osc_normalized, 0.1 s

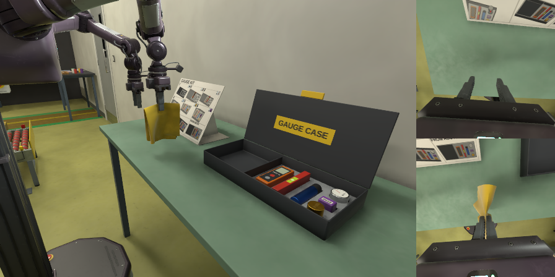R 440 -136 1026, 1 0 -100, -2 -100 0, 3. L 464 211 971, 0 0 -100, -2 -100 0, 50. Base. Camera 84 -956 1229, 54 76 -36, 81 -58 1

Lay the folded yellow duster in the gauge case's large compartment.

[0.037, -0.041, 0.034, -0.005, 0.002, 0.006, 0.91, 0.000, 0.000, 0.000, 0.000, 0.000, 0.000, 0.10, 0.000, 0.000, 0.000]
